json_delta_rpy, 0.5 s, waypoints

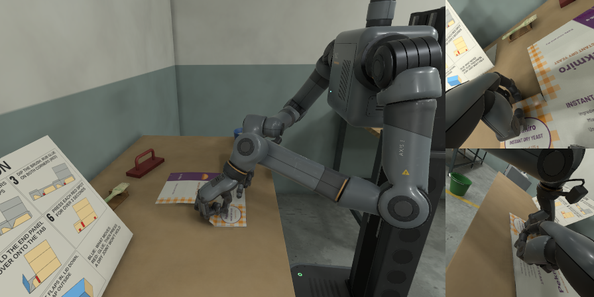R 403 101 14, 7 18 -98, 30 93 20, 0, tips 35 77 95, 29 107 122, 6 40 65, -13 37 59. L 472 238 1, -5 -2 -100, -94 -35 6, 0, tips 18 -37 107, 25 -61 109, 6 -44 75, -13 -40 67. Base. Camera 358 841 440, 13 -92 -37, -99 -14 -1

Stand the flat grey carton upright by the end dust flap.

{"right": {"position": {"x": -17.0, "y": -106.1, "z": 5.5}, "rotation": {"roll": 2.5, "pitch": -0.6, "yaw": 6.2}, "thumb": {"thumb_x": 0.1, "thumb_y": -0.2, "thumb_z": 0.4}, "index": {"index_x": 0.0, "index_y": 2.3, "index_z": -0.9}, "middle": {"middle_x": 0.0, "middle_y": 0.0, "middle_z": 0.1}, "ring": {"ring_x": 0.1, "ring_y": -0.1, "ring_z": 0.4}}, "left": {"position": {"x": 1.7, "y": -0.8, "z": 14.7}, "rotation": {"roll": 0.2, "pitch": -3.1, "yaw": 0.0}, "thumb": {"thumb_x": 0.7, "thumb_y": -10.4, "thumb_z": -4.9}, "index": {"index_x": -1.3, "index_y": 12.5, "index_z": -6.0}, "middle": {"middle_x": 0.0, "middle_y": -0.1, "middle_z": -5.4}, "ring": {"ring_x": -0.1, "ring_y": -0.1, "ring_z": -5.2}}}
